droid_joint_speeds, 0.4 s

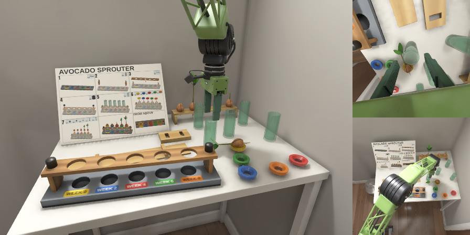R joints 13 49 78 0 53 49, 979 -219 130, 0 0 -100, 89 46 0, 62. Torso joints 680. Base. Camera 323 -251 402, 89 21 -40, 23 -97 -1

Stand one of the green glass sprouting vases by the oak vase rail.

[0.00, 0.04, 0.03, 0.00, -0.07, 0.00, 0.40, 0.000, 0.000, 0.000, 0.000]
